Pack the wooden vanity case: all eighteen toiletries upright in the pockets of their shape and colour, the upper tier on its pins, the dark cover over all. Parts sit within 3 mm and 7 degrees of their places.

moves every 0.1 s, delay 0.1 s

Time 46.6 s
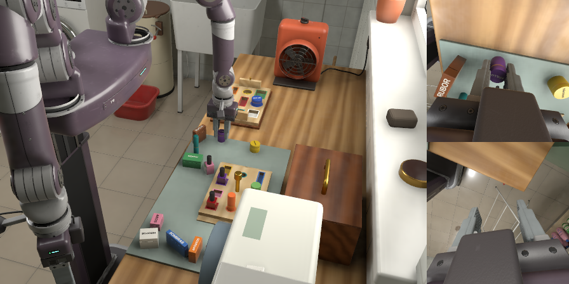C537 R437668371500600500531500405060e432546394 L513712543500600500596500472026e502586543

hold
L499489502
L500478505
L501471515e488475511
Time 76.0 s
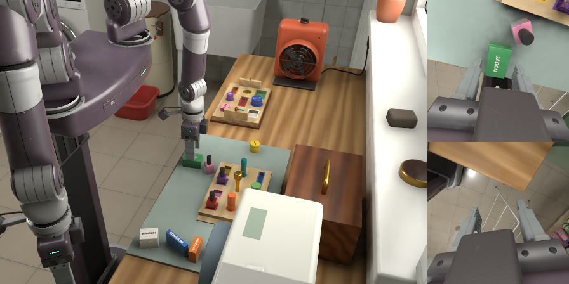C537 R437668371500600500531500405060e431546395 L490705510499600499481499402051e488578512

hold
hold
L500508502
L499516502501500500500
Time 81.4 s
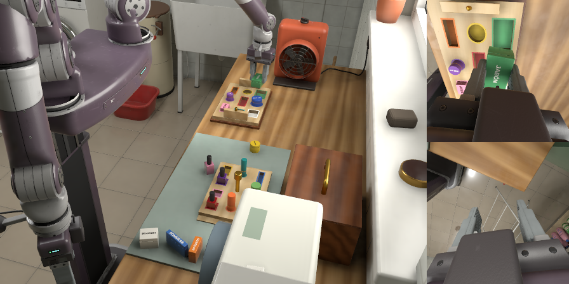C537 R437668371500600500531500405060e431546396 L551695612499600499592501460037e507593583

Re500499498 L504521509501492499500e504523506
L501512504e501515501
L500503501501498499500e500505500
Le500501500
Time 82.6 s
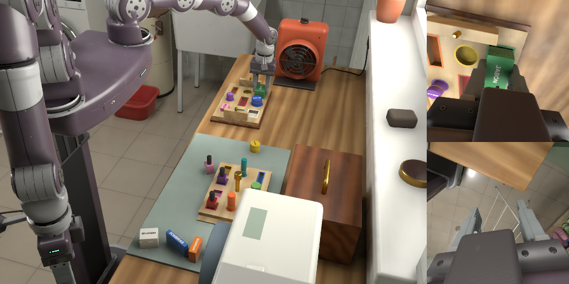C537 R437668371500600500531500405060e431546396 L554709617499600500596501472037e509609586

L499504500
hold
hold
hold
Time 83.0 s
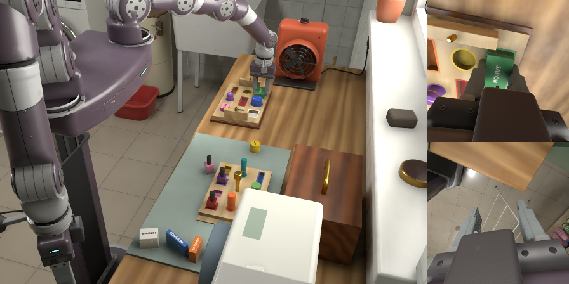C537 R437668371500600500531500405060e431546396 L554712617500600500596500472037e509612586

hold
hold
L499499499
hold
hold
L498499499499500500510
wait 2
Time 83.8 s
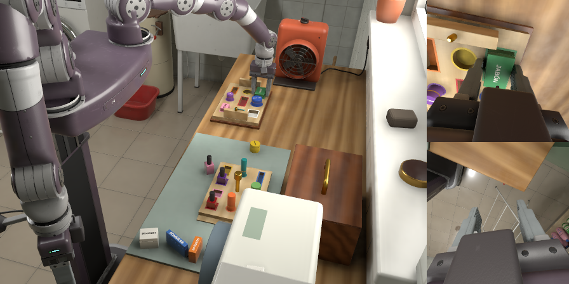C537 R437668371500600500531500405060e431546396 L554712617499600499596500472047e509612586

hold
L499493499
L499484498
L498478490
L495477474
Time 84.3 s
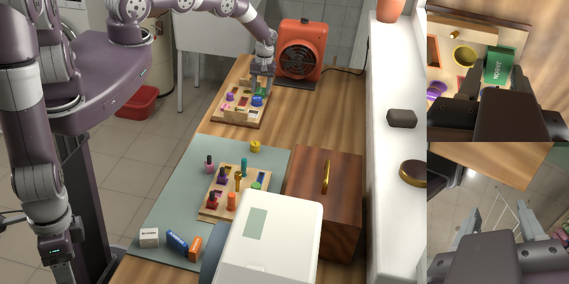C537 R437668371500600500531500405060e431546396 L554709616500600499596500472047e509607586

L493480461
L492486452
L492492449
L492495448
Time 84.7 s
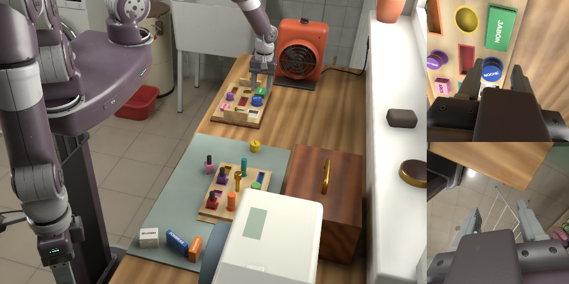C537 R437668371500600500531500405060e431546396 L552701601500600500596500472047e513590580

L492497448
L491498448
L491498448
L492498448
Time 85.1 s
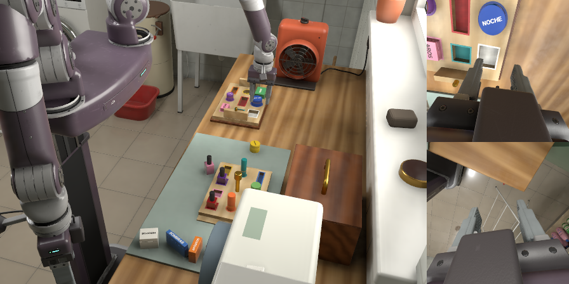C537 R437668371500600500531500405060e431546396 L548700579500600500596500472047e516582568

L492498449
L492497448
L492498448
L492500449
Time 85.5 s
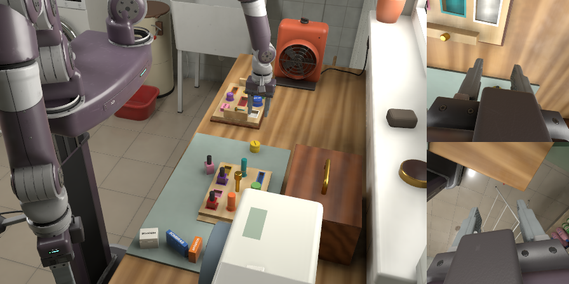C537 R437668371500600500531500405060e431546396 L545699557500600500596500472047e518577553

L493504451
L493508454
L494512464
L496515478
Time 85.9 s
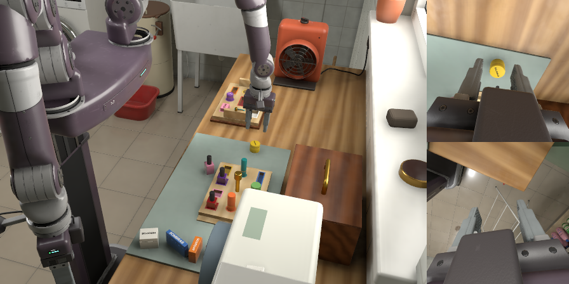C537 R437668371500600500531500405060e431546396 L542700535500600500596500472047e518577537

L498513490
L499506497
hold
L499500501
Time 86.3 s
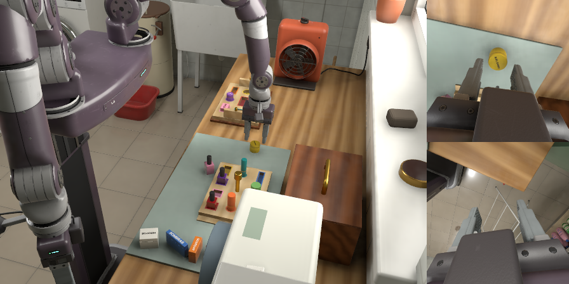C537 R437668371500600500531500405060e431546396 L541705529500600499596500472047e519582533

hold
L499503501501501500500
L500507502
L500512502500500499500
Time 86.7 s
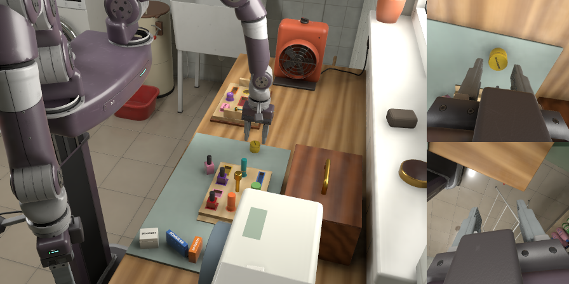C537 R437668371500600500531500405060e431546396 L541706529499600500596500472047e519583533

L499516502
L499514502
hold
hold
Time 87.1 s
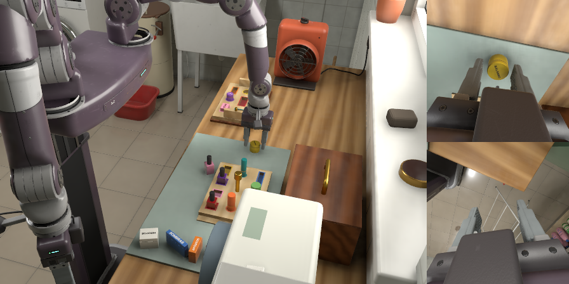C537 R437668371500600500531500405060e431546396 L541712530500600500596500472047e520588533

L499499500500500500460
L499500500500500500460
L499500501500500500461
hold
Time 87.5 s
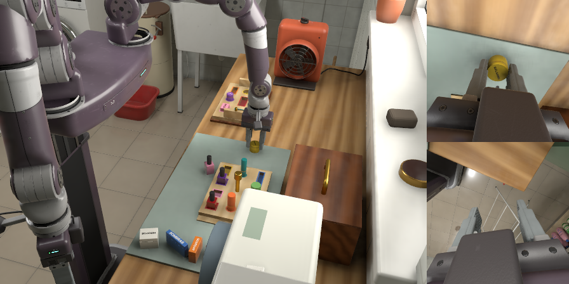C537 R437668371500600500531500405060e431546396 L541712530500600500596500472033e520589533

hold
hold
L499490501
L499480504
L500472514
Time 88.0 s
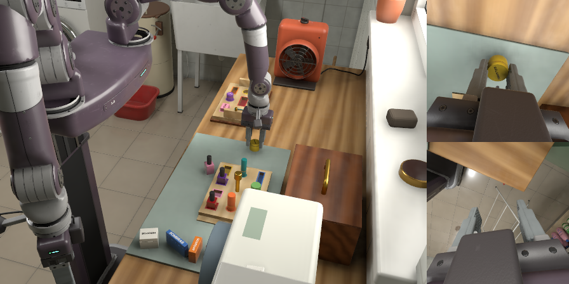C537 R437668371500600500531500405060e431546396 L541710530500600500596500472033e520587533

L499469526
L499474537
L499481545
L500486550
